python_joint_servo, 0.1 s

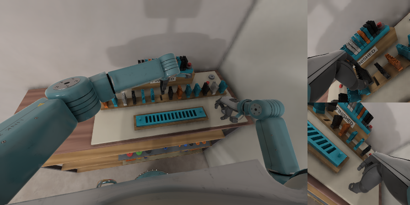R joints -9 24 22 121 33 -75 -5, 385 -394 839, 0 0 -100, 100 0 0, 32, tips 15 14 124, 15 79 125, 6 43 75. L joints 78 -11 -86 62 34 -78 77, 547 -121 921, 0 0 -100, -100 0 0, 28, tips 15 -16 124, 16 -76 125, 6 -44 66. Torso joints 326. Base. Camera 133 -11 1370, 56 -9 -82, -15 -99 0
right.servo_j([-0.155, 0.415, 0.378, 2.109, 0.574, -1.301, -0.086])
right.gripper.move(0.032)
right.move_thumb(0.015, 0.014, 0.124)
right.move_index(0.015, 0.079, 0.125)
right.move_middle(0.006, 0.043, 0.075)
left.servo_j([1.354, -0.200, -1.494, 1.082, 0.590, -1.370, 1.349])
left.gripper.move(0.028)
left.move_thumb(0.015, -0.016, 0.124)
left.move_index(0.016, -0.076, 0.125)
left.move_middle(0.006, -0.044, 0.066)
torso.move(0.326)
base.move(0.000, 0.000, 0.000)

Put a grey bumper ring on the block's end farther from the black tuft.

right.servo_j([-0.156, 0.414, 0.377, 2.107, 0.573, -1.299, -0.087])
right.move_thumb(0.014, 0.014, 0.124)
right.move_middle(0.006, 0.043, 0.074)
left.servo_j([1.434, -0.191, -1.512, 1.116, 0.676, -1.399, 1.362])
left.gripper.move(0.014)
left.move_thumb(0.016, -0.032, 0.121)
left.move_index(0.017, -0.059, 0.122)
left.move_middle(0.006, -0.044, 0.064)
